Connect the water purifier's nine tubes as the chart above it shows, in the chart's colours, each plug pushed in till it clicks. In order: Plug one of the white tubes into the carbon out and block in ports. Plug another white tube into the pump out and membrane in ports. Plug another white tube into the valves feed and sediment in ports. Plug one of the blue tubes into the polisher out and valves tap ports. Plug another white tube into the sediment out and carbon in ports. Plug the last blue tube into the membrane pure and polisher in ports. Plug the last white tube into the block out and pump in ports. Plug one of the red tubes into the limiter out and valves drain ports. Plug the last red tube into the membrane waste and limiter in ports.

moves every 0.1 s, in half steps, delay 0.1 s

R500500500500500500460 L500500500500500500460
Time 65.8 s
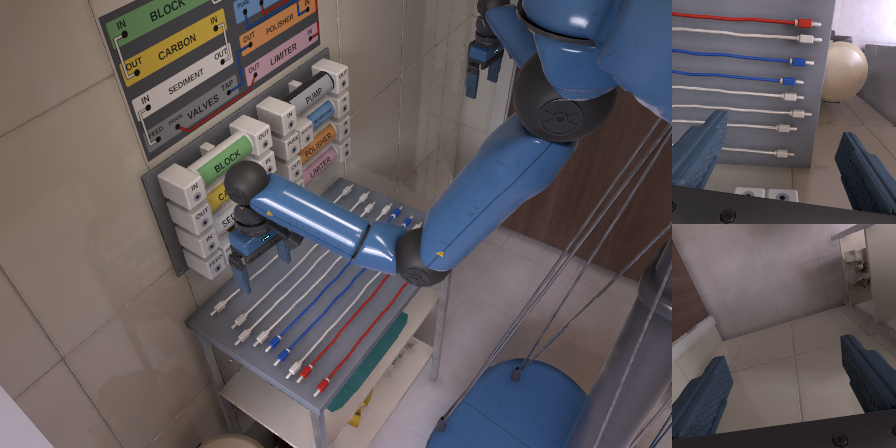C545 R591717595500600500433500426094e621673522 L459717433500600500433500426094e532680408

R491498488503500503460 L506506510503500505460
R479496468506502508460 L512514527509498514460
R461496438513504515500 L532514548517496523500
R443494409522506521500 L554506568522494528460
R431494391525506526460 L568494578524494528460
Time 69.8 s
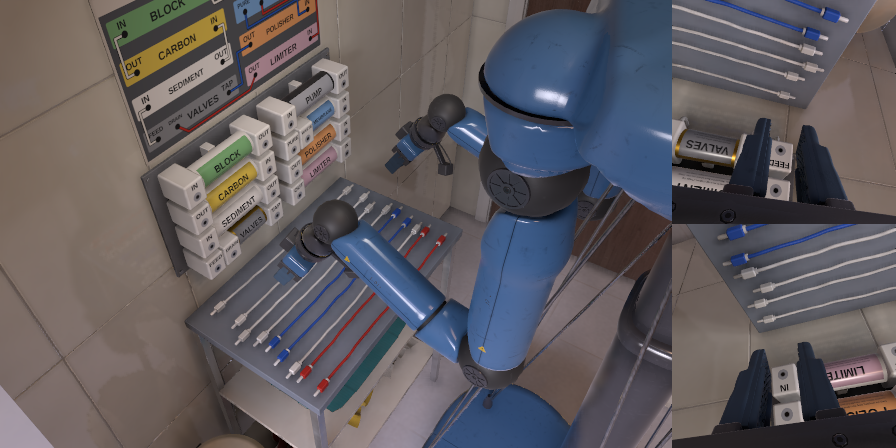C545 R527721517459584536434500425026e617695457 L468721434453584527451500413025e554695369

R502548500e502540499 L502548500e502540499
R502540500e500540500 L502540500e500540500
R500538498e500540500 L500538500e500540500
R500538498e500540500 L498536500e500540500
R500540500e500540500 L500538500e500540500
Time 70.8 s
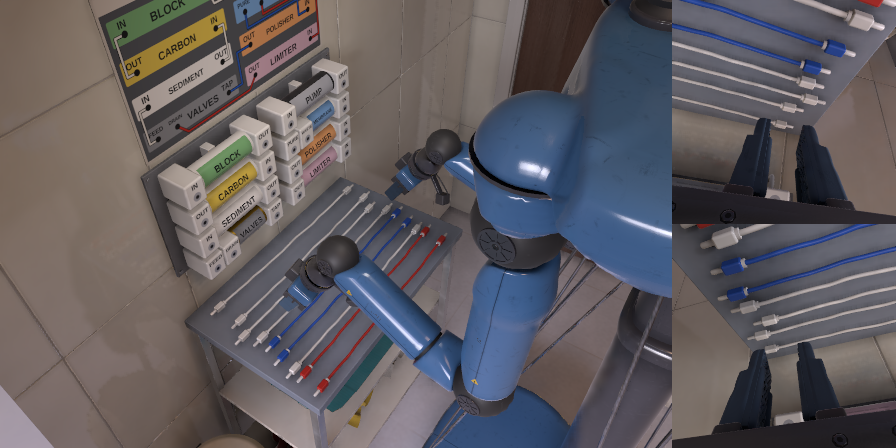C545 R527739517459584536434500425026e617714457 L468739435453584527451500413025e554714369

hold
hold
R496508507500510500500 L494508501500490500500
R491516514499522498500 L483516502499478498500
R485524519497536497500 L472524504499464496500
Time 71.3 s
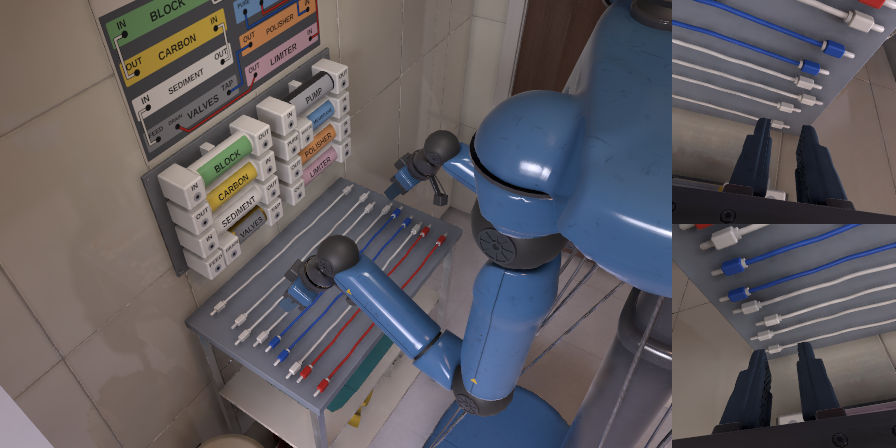C545 R526741518463584539428500431026e615714458 L467741435451584522458500409025e552714371

R481530526497548497500 L466532504499452496500
R479534528497554497500 L464536504499448496500
R479534528496554499500 L462534504499446496500
R481534526494552499500 L464534504499446496500
R482534525494552499500 L466534504501446496500
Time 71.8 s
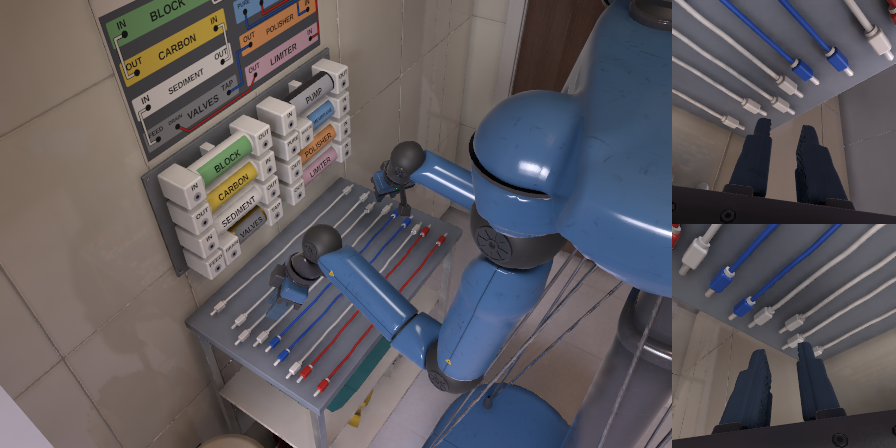C545 R520750526486587548404500473026e600712465 L456750436450587497506500400025e541712382

R482534525494554499500 L469534503501446494500
R482534523496554501500 L468534505501448494500
R482534523496554501500 L468534505501448494500
R480534522496552501500 L468534505503448497500
R480532522495550503500 L470532505503448497500
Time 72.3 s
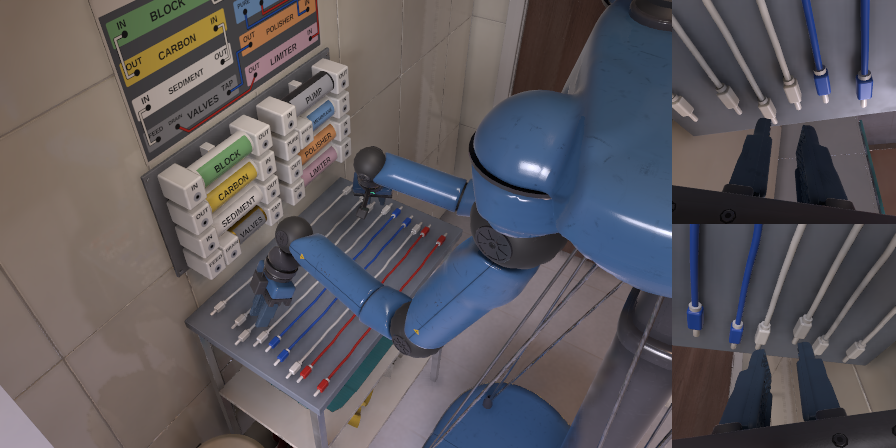C545 R515760532511589545403500524026e581706473 L447760437462589475554500416025e527706396

R481530520495546503500 L474530506503452497500
R484524517495540503500 L478522507503460497500
R487516513496532501500 L480516506502470499500
R490510508498522501500 L487510503502480499500
R495506505500512502500 L493506503502488499500
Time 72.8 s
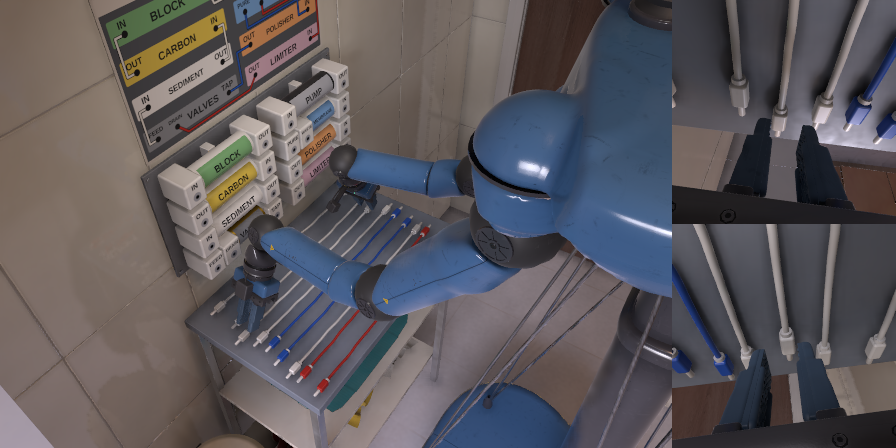C545 R511766537524590535417500556026e567696481 L441766438475590465580499440025e514697406

R498502501 L498502501502494500500
hold
R500498500500500500500
L500500500
R502502500 L498502500
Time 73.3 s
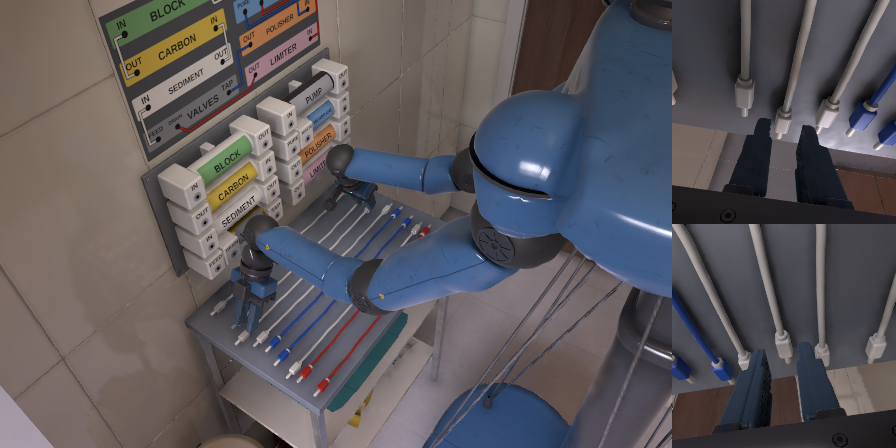C545 R511766537525590535418500558026e566695482 L441767439475591465581500442025e513696406

R505512505 L495512495
R509524512 L492522492
R508526510498500501500 L493524494
R503522503 L497520497
R500514500500500500500 L498514500
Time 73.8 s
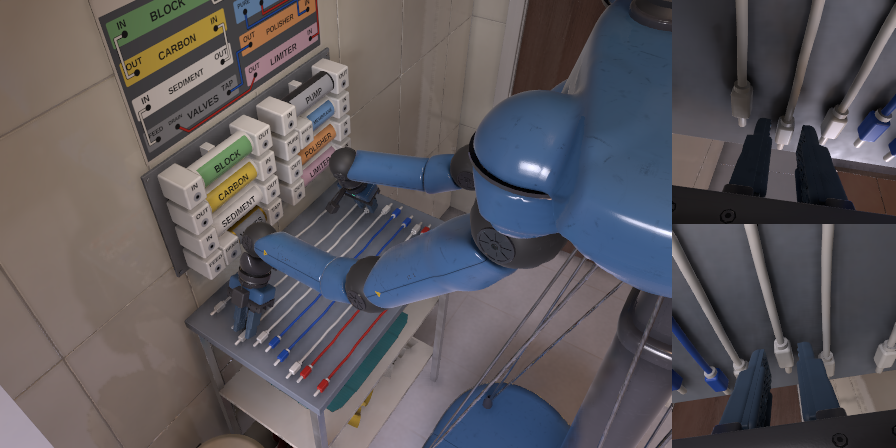C545 R512772539524591534418500558026e565694484 L439772437476591465581500442025e511694407

R500506500 L500508500
hold
hold
L500498500500498500500
hold
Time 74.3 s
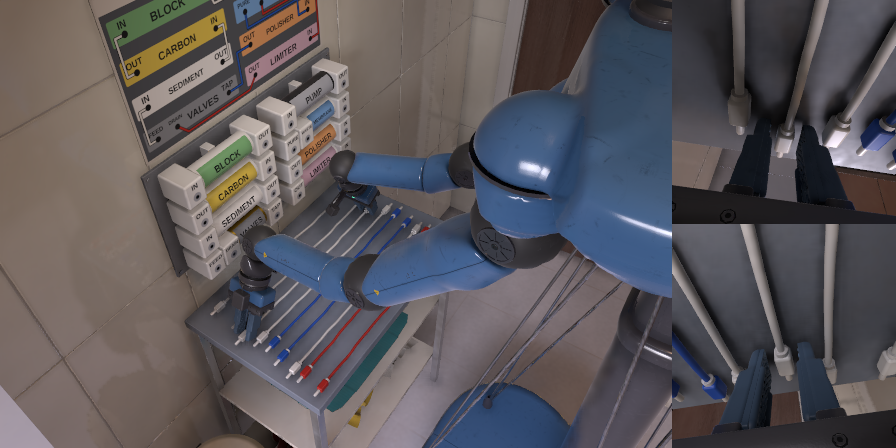C545 R512773539524591534418500558026e565694484 L439773437476591465582500442025e510694408

L500500500
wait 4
R500500498
hold
hold
R500498500
R500498500500500500475 L500498500500500500475
hold
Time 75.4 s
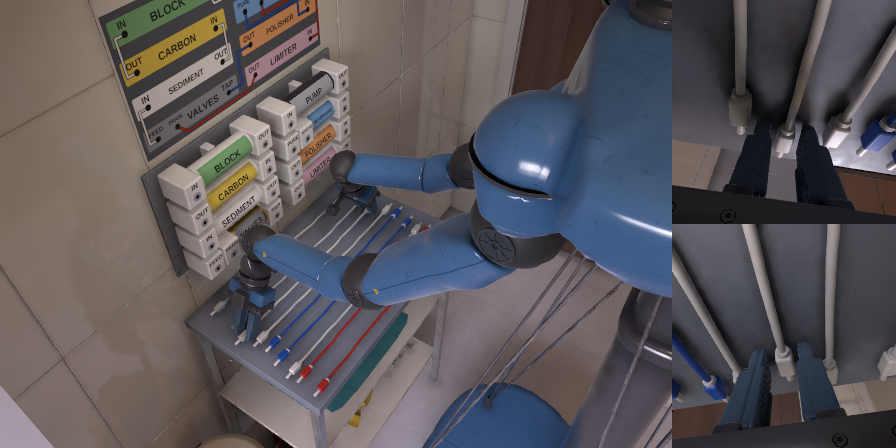C545 R512773539524591534418500558026e565694484 L439773437476591465582500442025e510694408

hold
hold
hold
hold
R500486500 L500488498502502500500
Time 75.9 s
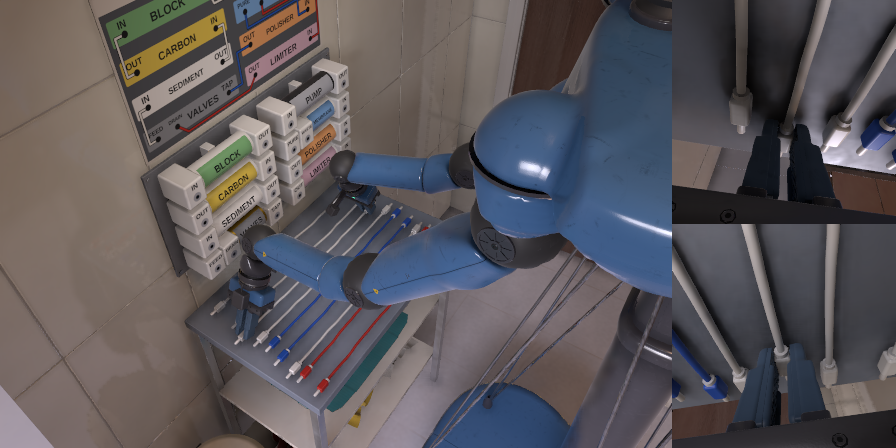C545 R512773539524591534418500558013e565694484 L439773437476591465582500442013e510694408

R499464498501498502500 L501464496501504502500
R496448489505490505500 L498446489503508505500
R493442476508482510500 L499436479506518510500
R489438467511476515500 L498430473509524512500
R481434459512472519500 L496424474511528515500
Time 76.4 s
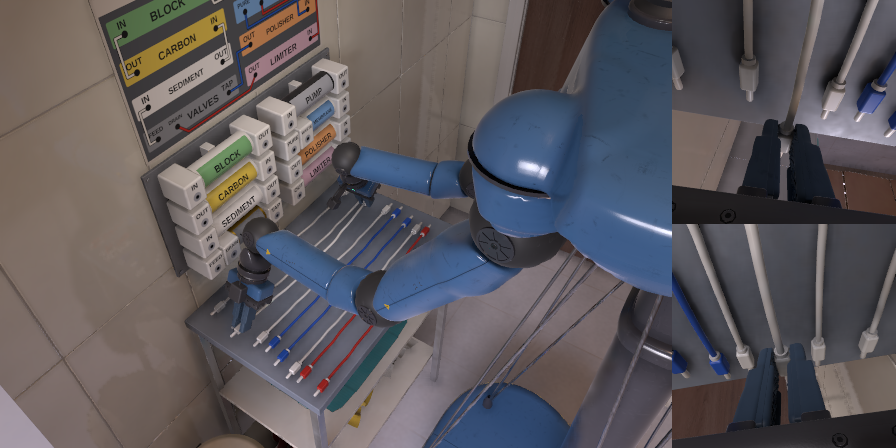C545 R510761535515591540413493550013e575702476 L439760434468591472575507434013e520703397

R460428443513464524500 L494412482515536516500
R442426431512458527500 L492406490519542517500
R430428420509456531500 L494406501523544516500
R424432410505456532500 L496412509524544514500
R422436404503456531500 L499418514524544512500
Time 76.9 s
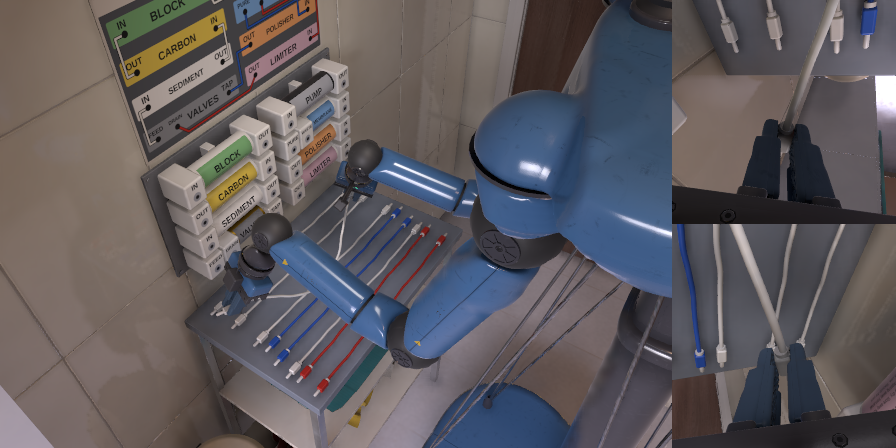C545 R497741517476585547407466514013e586709466 L438736432450587504545529415013e530709385

R422442402501456531500 L503422515524544510500
R423444400497456530500 L507426516525542506500
R424444396495456530500 L509428516526542504500
R426442396493456531500 L508426518526542502500
R426440396489456530500 L508426518525542500500
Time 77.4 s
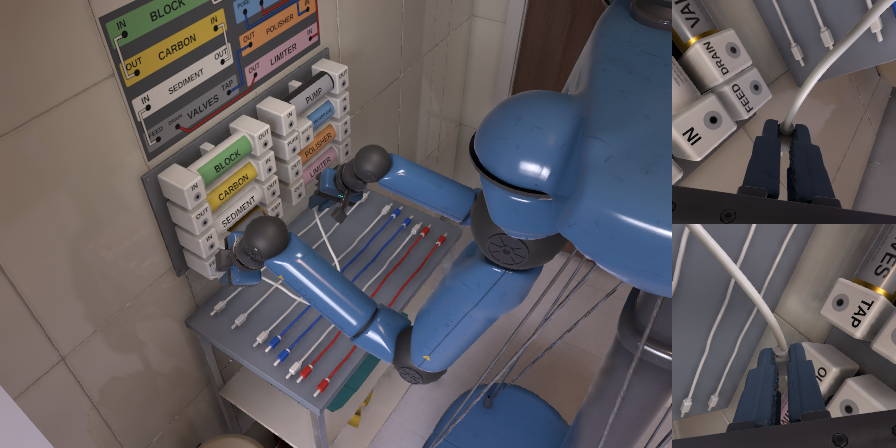C545 R476725489437573528422441479013e587709462 L439715436454577544506552415013e528710381

R426440394487456530500 L509424516525542498500
R426440394485456527500 L510424517526542494500
R428440395481456526500 L510424517525542491500
R429440397480458524500 L509426514525542491500
R432442404480460522500 L509430514523542491500
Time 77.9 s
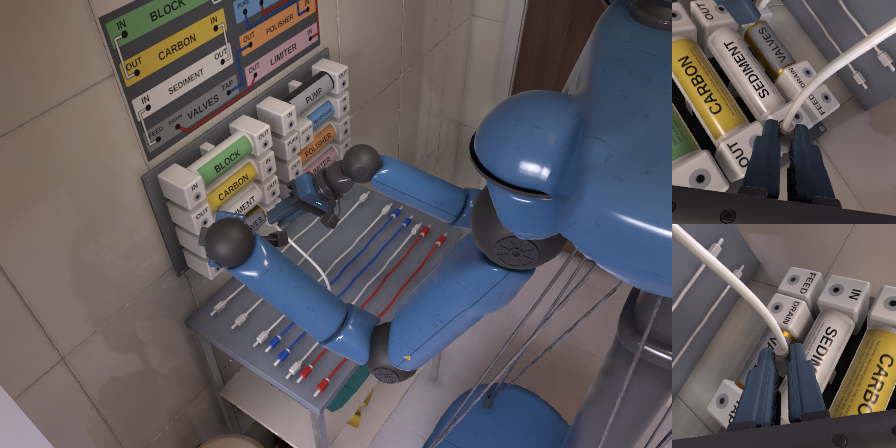C545 R456709461417554488453420463013e578706461 L442694441481564574477571433013e512704380

R435446417481462520500 L505438515519536490500
R442456441482470514500 L496452518514528491500
R450468466488480509500 L489466520512520493500
R463480489493488504500 L485482519507510496500
R479490503 L487492513502504499500
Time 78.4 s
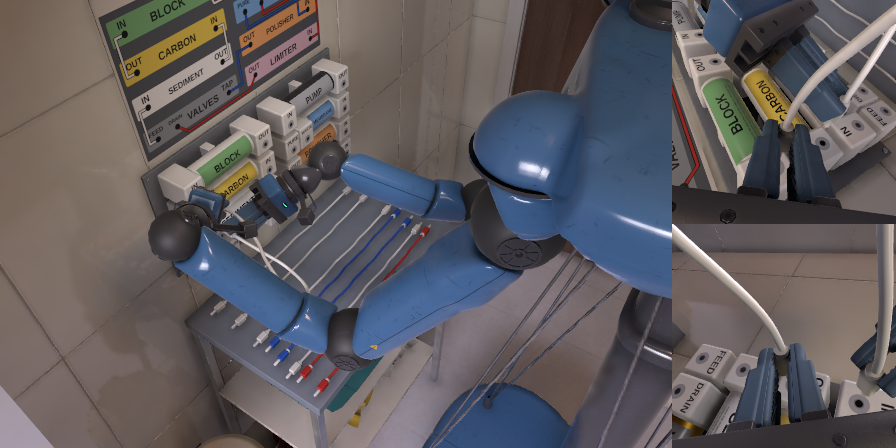C545 R440697444418539459475410465013e564698462 L441680445508552585467582453013e499696382

R491496504
R498498500500500502500 L500498502
hold
hold
hold
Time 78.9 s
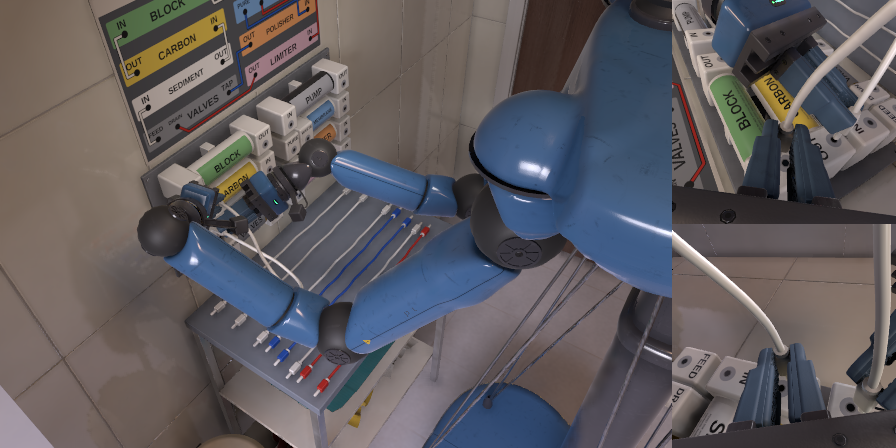C545 R438696444418538457476409466013e563697462 L440680447509552585467582453013e498695382

R495512511 L492508500
R490518518 L484514500
R486512517 L480510506
R484504517 L481502510
R482500516 L480498514
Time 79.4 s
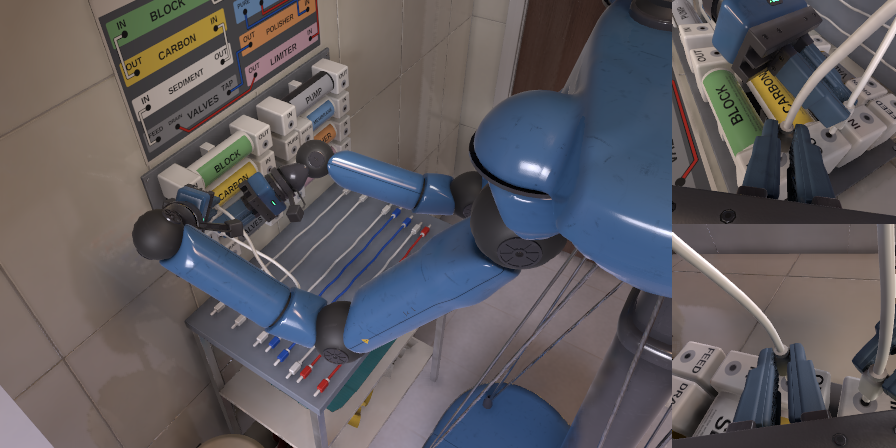C545 R436699447418538457476409466013e561695464 L436682447509552585467582453013e497693383

R477500519 L478498515
R468502523 L468500521
R463502526 L463500526
R468502523500502500500 L466500523501498502500
R474502516 L474500516
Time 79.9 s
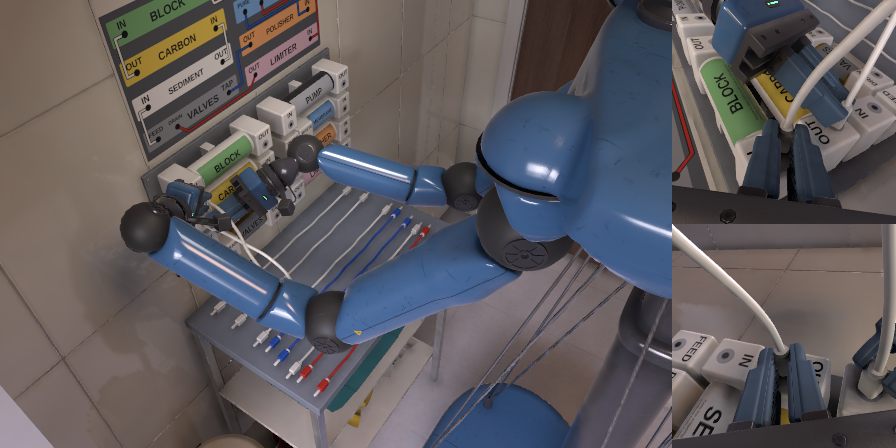C545 R433699450419539456476409465013e556691466 L433682450511553584467582453013e492689385

R486502509 L486500509
R496502501 L496500501
R498502501 L498500500
hold
R495502505
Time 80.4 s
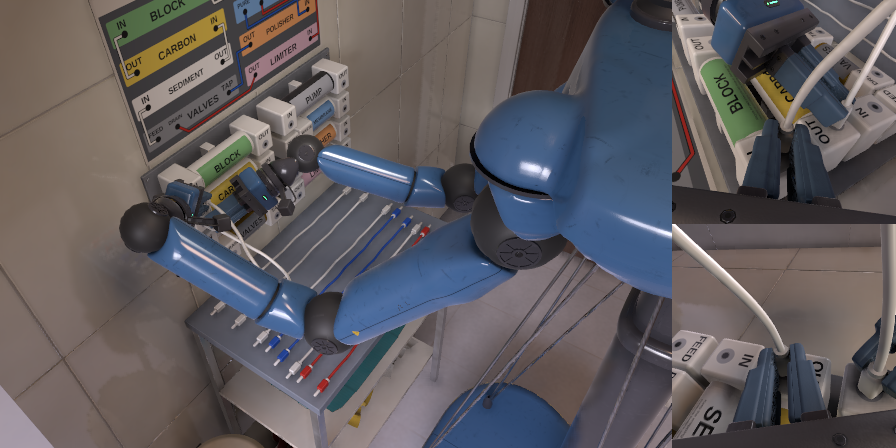C545 R433699450419538456476409466013e558693465 L433682450511552585466582454013e494691384

R495502505
R498502501500500500500 L498502501500500500500 B500500500
hold
hold
hold
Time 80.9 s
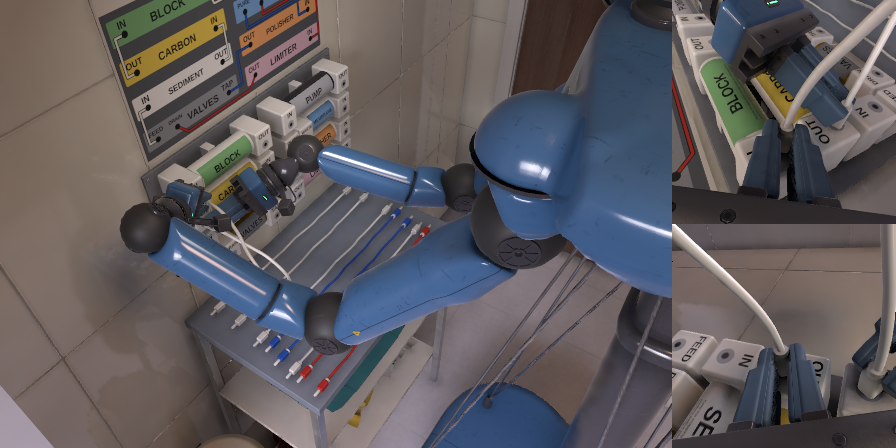C545 R433699450419538456476409466013e558693465 L433682450511552585466582454013e494691384

R498500501 L498500501
hold
hold
hold
R500500500500500500516 L500500500500500500516
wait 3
R500500500
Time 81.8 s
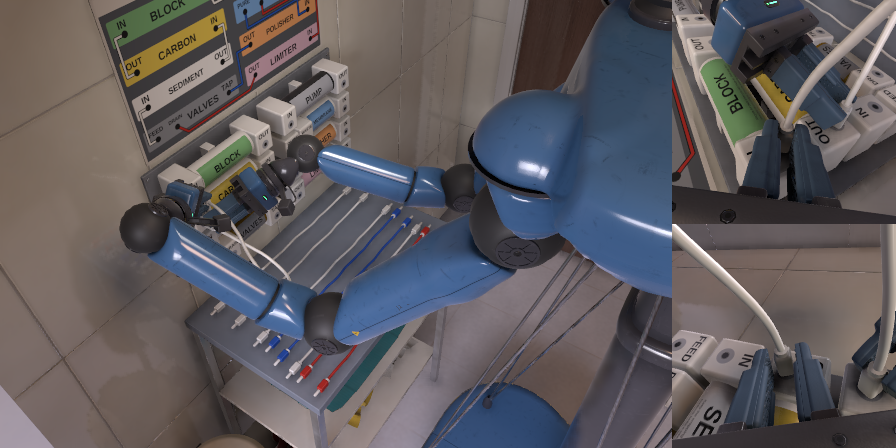C545 R432699450419538456476409466029e558693465 L433682450511552585466582454018e494691384

L500500500
R500500500 L500500500
R513494507500502500500 L499492487500498500500
R531486517 L495478468
R557494538505508497500 L506464466497488503500
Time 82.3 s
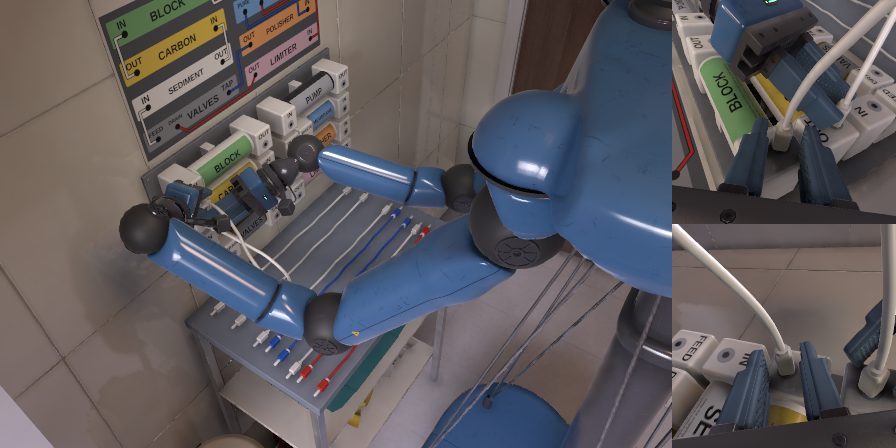C545 R434698451418538457476409466029e560695466 L432681448510552585467582453029e493690383

R584514561510518492500 L526452484492474508500
R593536577513528489500 L544462512485464513500
R588554588515534487500 L553480539480456514500
R579568594516538483500 L550504551480452514500
R570574596515542479500 L544528549479450511500
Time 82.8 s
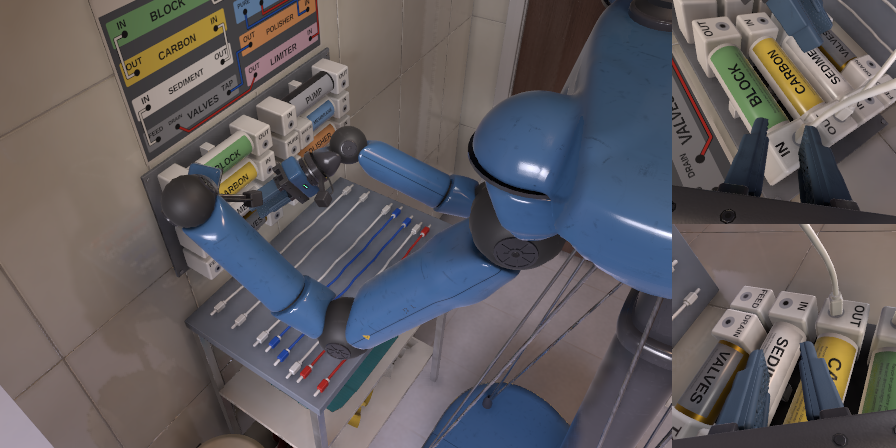C545 R456707471415550481459416464029e581707466 L441673450479562576477572435029e505698389

R566576596513542478500 L538552540477450509500
R568578596513542478500 L534574531477450509500
R570580594512542476500 L526592519478452507500
R570578594510542474500 L515606506477456503500
R570578594508542473500 L503618495480458499500
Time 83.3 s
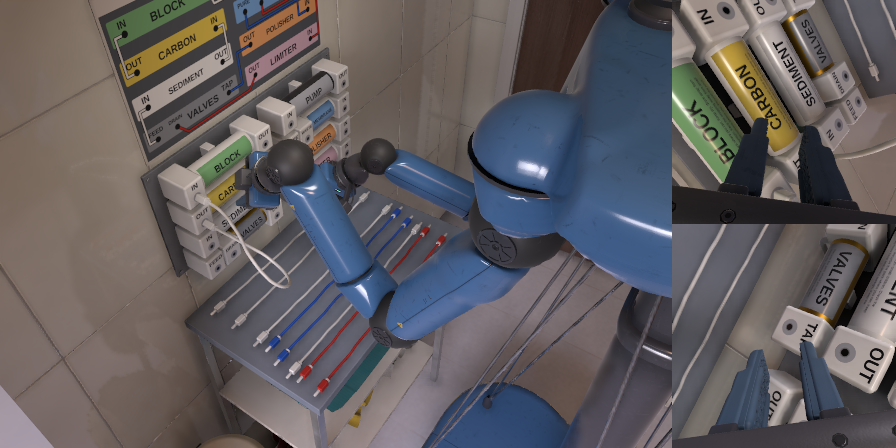C545 R475728497428566519431432476029e592711465 L451692459446572543507555417029e526706395

R567578592506542475500 L493626486482460498500
R565574589504542474500 L484630480482464496500
R564572585502540476500 L481628475484466496500
R562568584500538475500 L481628475485468494500
R561564582498538475500 L479626477485468492500
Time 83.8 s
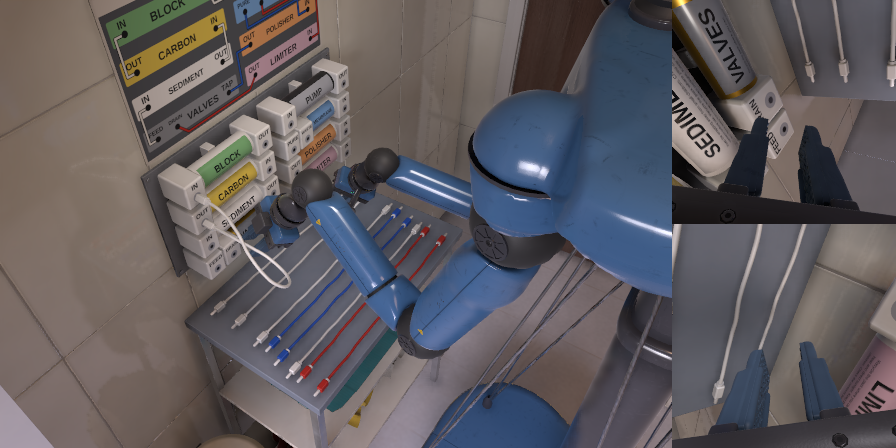C545 R493748522458579544413451505029e592710467 L448727454438578509539540417029e533709393

R556560579497536477500 L476622478488468491500
R550556577497534479500 L474618481488470491500
R540546567496530481500 L475602486490474491500
R528534554495524485500 L475580492494480492500
R520522539494516490500 L481554495495486495500
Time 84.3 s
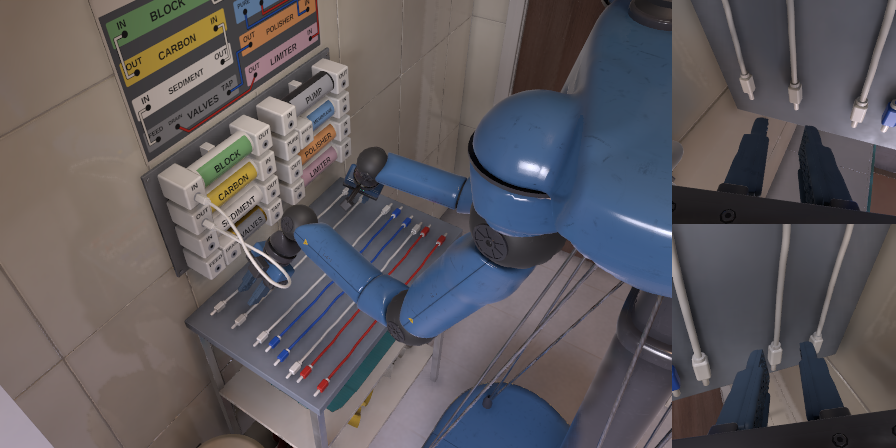C545 R506763542489586550411469534029e582706476 L441759449446582483563527427029e525704401

R513512526497510493500 L488534497497490495500
R507504512499506496500 L494518499
hold
L500498500500500500500
R500500500
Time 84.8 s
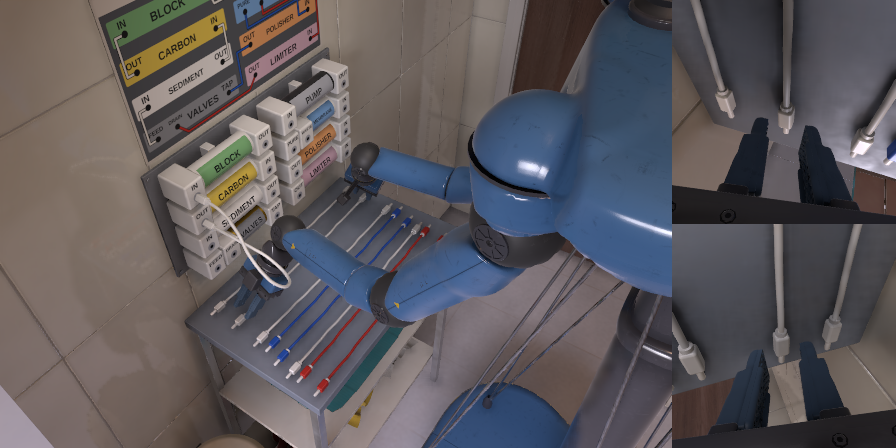C545 R509766547497588548413474541029e579704479 L438766449449583478568524431029e522701404

hold
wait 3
R500498500
hold
hold
R500502502500502498500 L498502500499500498500
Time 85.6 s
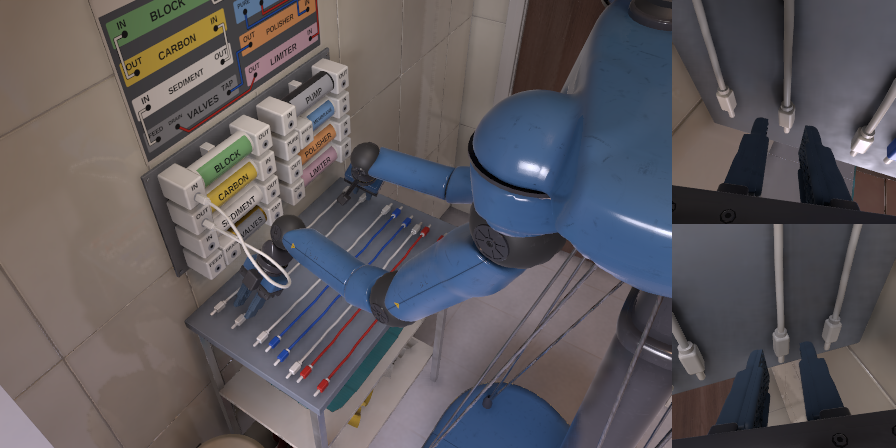C545 R509766548497588548413474541029e579703479 L438766449449583478568524431029e522701404

R500512510504504482500 L490512498492500492500
R499520514507504471500 L484522498487500487500
R498522510505502479500 L488524499490500489500
R499520504 L496522499
R502512499 L502514499
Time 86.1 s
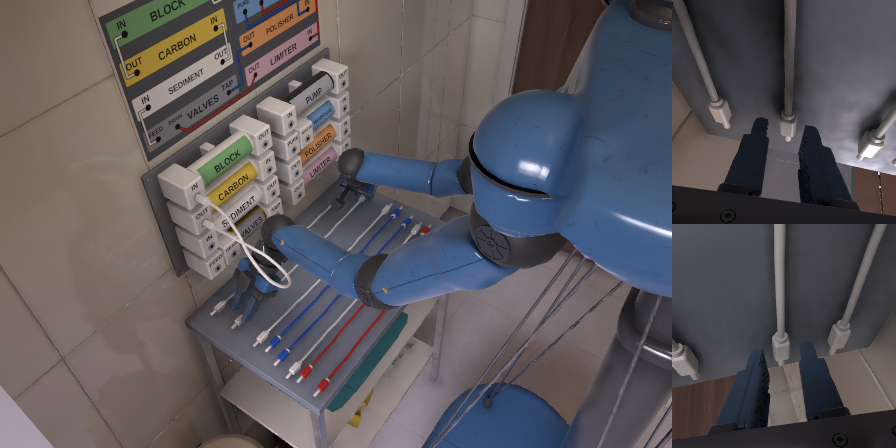C545 R508771550511585551410486542029e569697483 L436770448455585472570513429029e515695410

R502504499 L504502499
R507502496498504500500 L510500494501496496500
R512502491493508496500 L515502489500492492500
R515504487487514493500 L517504488499486485500
R518504486483518492500 L520506484498482481500
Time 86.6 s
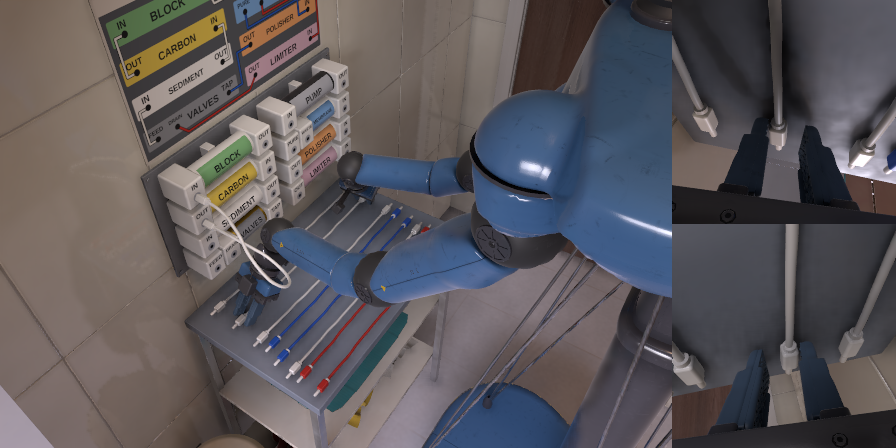C545 R511772548515587548412489547029e568696484 L438772447460587470573510433029e514695410

R517504488483518494500 L520504486498482481500
R514502491485514494500 L517504488499486485500
R509500496491508496500 L510500494500492492500
R502500499
hold
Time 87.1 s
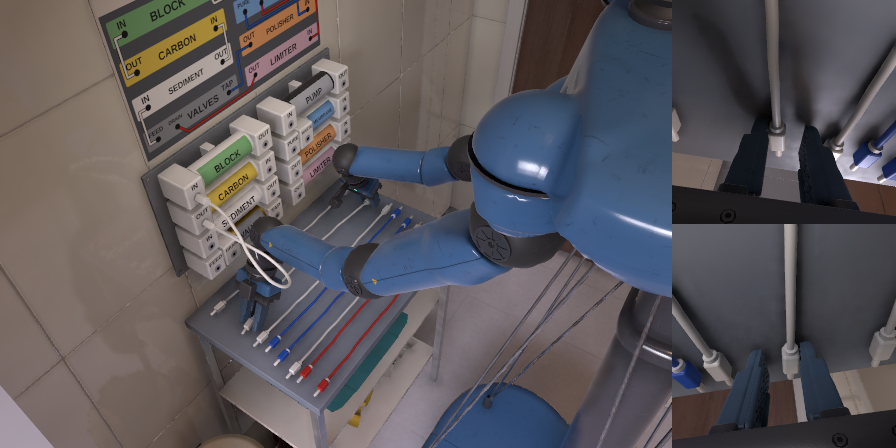C545 R514773546525591535418500558029e564692488 L442773444476591465582500442029e510691412

hold
R500498500500500500471 L500498500500500500471
hold
hold
L500500500
hold
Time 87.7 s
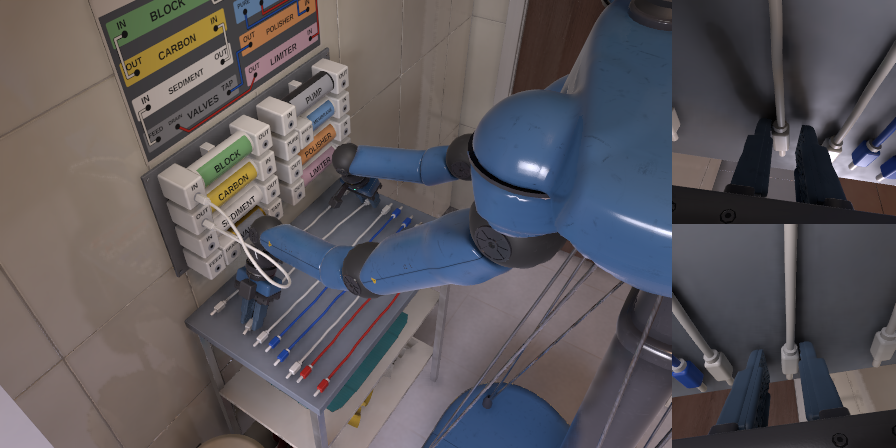C545 R514773546525591535418500558015e564691488 L442773444476591465582500442014e510691412

hold
R500496498 L500496500
R504478499501498502500 L504478501501502502500
R510456500503496505500 L510458500503504503500
R525450500504490507500 L524452502504510507500
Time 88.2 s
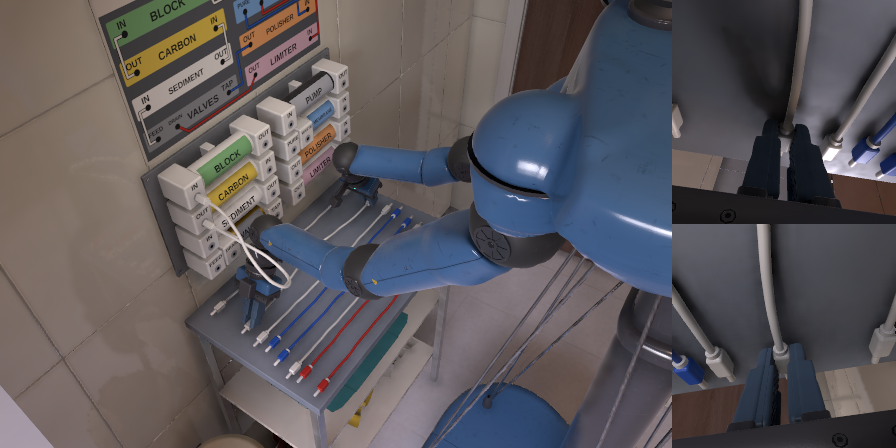C545 R514770546523591535418499557013e569696485 L443770444474591466581501441013e514695409

R537450498506484510500 L536454506507516512500
R543452500508480510500 L539456507509520512500
R542448504509478512500 L542452514509522514500
R535428508510468517500 L549440536514532518500
R525408514511458523500 L553428562522540521500
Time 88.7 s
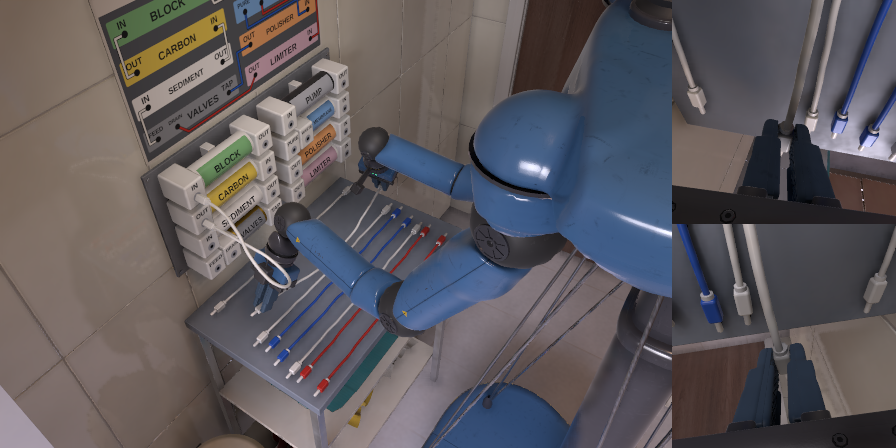C545 R524755546505590544410486540013e589708476 L453756448459589481568516428013e530707397

R509402512511456525500 L555422581526544520500
R496404509508456527500 L556424595527546517500
R487408501504454526500 L558430602530546513500
R483414494500454527500 L562434605530546511500
R480418489498456526500 L566438606531544509500
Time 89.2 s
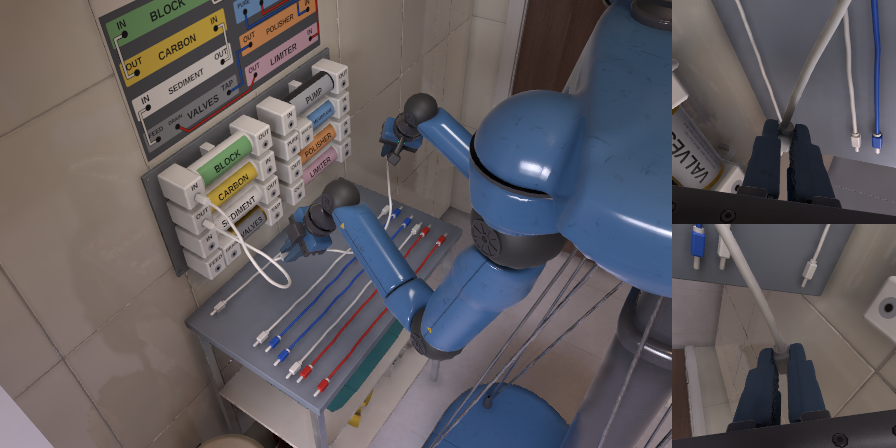C545 R524729548464583543408461499013e599711473 L468736472446581523529545415013e540710392

R480420487498458526500 L570438607532544505500
R481420485494458525500 L572438607533546501500
R481422483490456524500 L572438607533544499500
R479422485488456524500 L572440607531544497500
R479424485487458522500 L570440607530544495500
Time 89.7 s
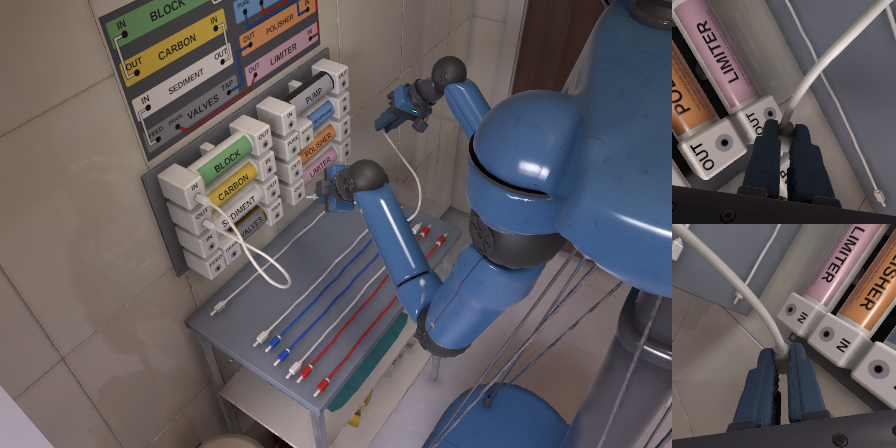C545 R519706544432572517428440467013e598709482 L488719501462565565494569428013e541709396

R479424485485458521500 L570440607530544493500
R481426485485458519500 L570440607529544490500
R483430486484460517500 L567442602527542488500
R480438487484464515500 L556444593524538487500
R477452495487470511500 L539454579519530490500
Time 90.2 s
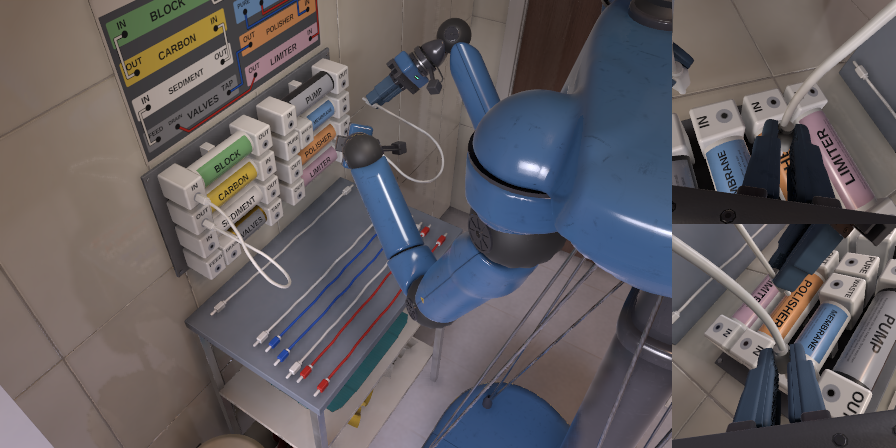C545 R513686540421558479456423453013e591700499 L506703530498546589477586454013e536703411

R475466502490480508500 L518466564512522491500
R476480507493488504500 L500482543508512494500
R480490508 L491492522503506497500
R490496506 L492496508
R498498501 L498498501500500500500
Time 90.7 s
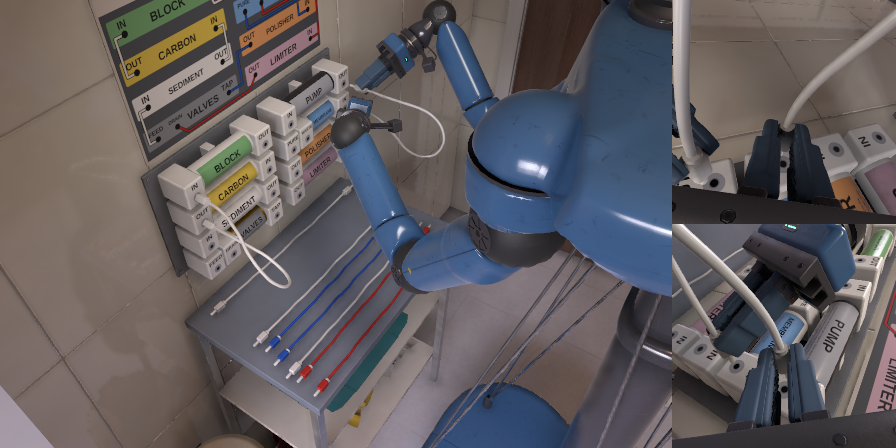C545 R507680541423552464467418453013e587695506 L509697543514539591476591465013e531697419

hold
hold
L500498500
hold
R500502502 L498500500
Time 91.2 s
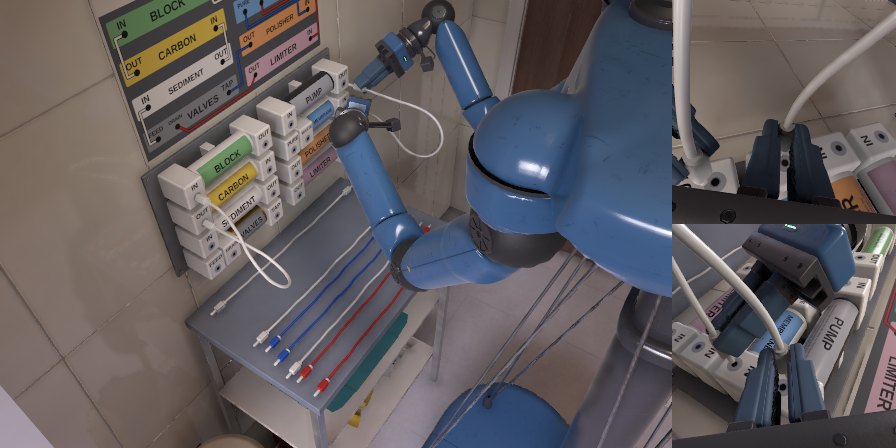C545 R507680541422552464467418453013e587695506 L509697543513539591476591465013e531697419

R495508511500498500500 L491508502
R489512520 L483512504501500502500
R483508519 L480508508
R480502514 L481502512
R480500514 L480500514
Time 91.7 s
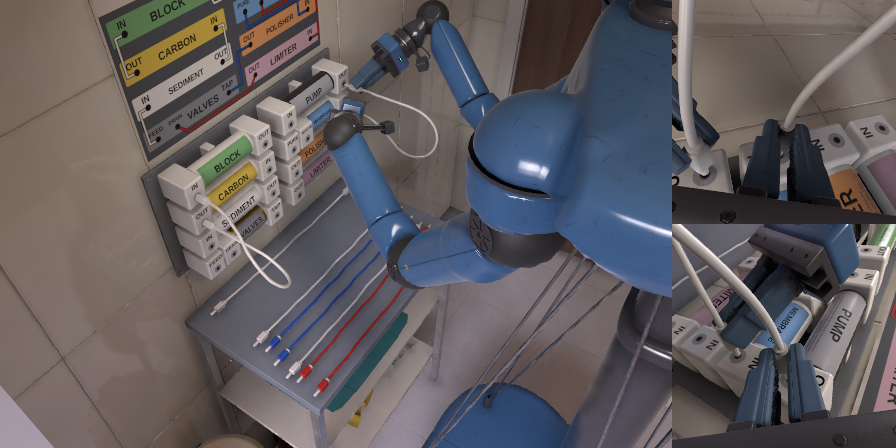C545 R504682545423552463467418453013e585692508 L504699545513538591475590466013e529695420

R478500515 L478498515
R470500522 L468498523
R465500525 L465498527
R468502523 L470498524
R476502517 L477498519
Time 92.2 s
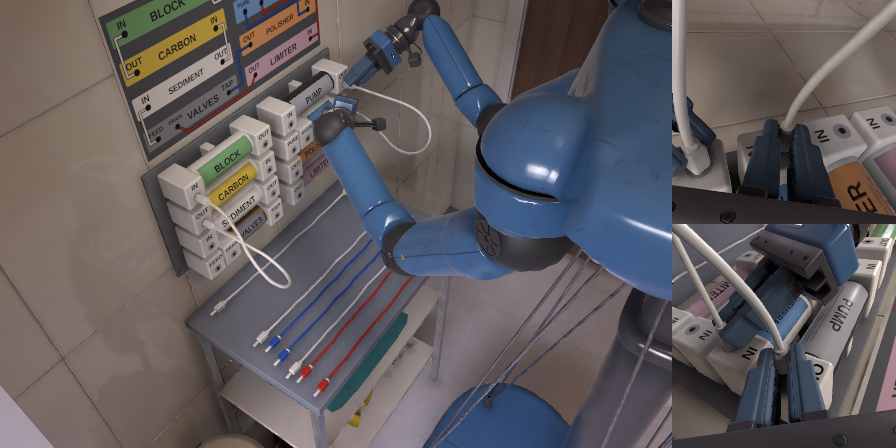C545 R501682547424553462467418453013e582688511 L502699547514540591475590465013e526691424

R488502509 L489498510
R497502503 L499498504
R498502501 L500498502
hold
hold
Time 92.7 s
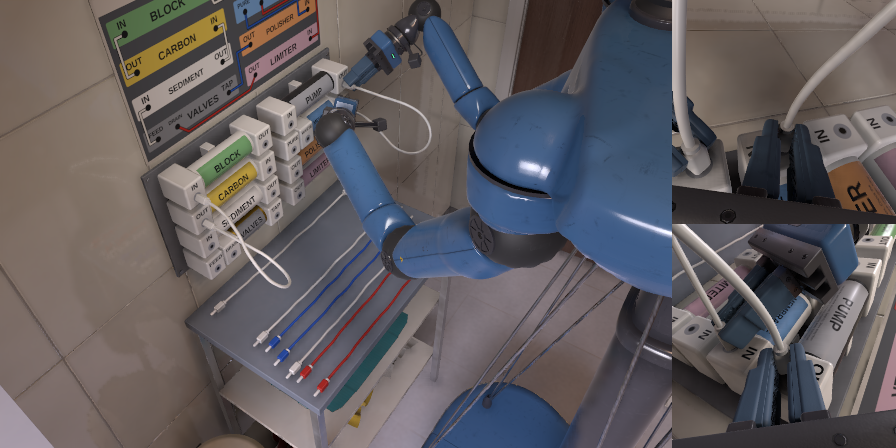C545 R501682547423552463467418453013e583690510 L502699547514539591475590465013e527693423

R498502501500500500500 L498502501500500500500 B500500500
hold
hold
hold
hold
R498500501 L498500501
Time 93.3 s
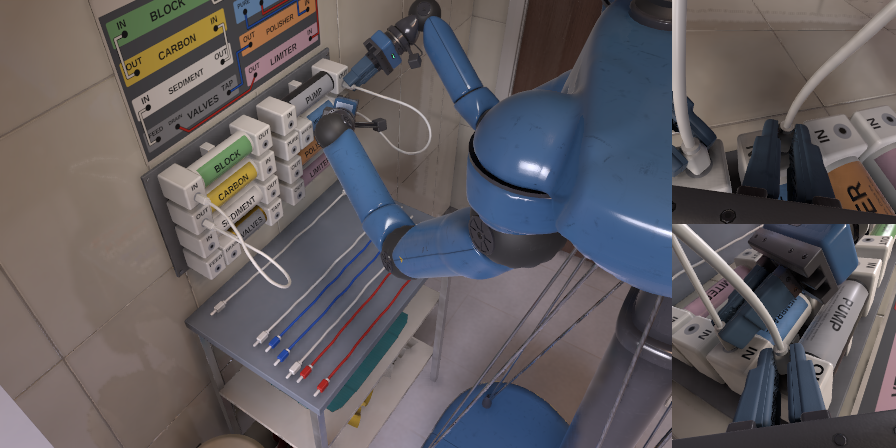C545 R501682547423552463467418453013e583690510 L502699547514539591475590466013e527693423

hold
hold
hold
R500502502500500500512 L500502500500500500512
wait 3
R500502502 L500500502
hold
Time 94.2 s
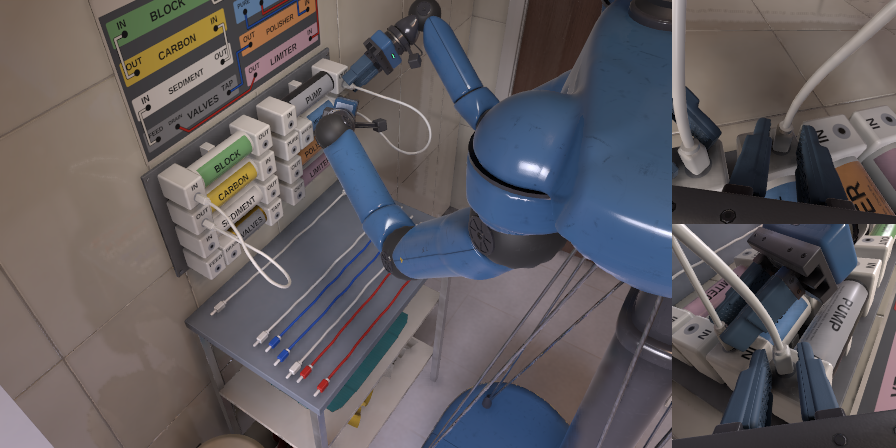C545 R501682547423552463467418453025e583690510 L502699547514539591475590466025e527693423

R503498503 L497496495
R520486513500502500500 L494488474500498500500
R539486519504504501500 L488488446500498502500
R553520519512506501500 L477506414492498508500
R554564515519508498500 L463530395484496515500
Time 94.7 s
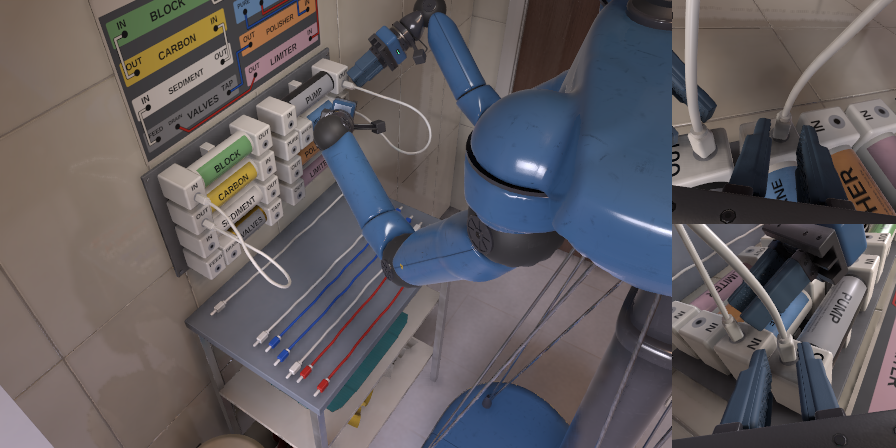C545 R507681551422553466466419452025e587692510 L499698539512540591474590464025e528698415

R536600513525512498500 L454554397479496520500
R518620512529514499500 L445572409476496523500
R506630510531512499500 L439576420474494523500
R498632508531512499500 L438578424474494523500
R495630503531514499500 L440578424476496525500
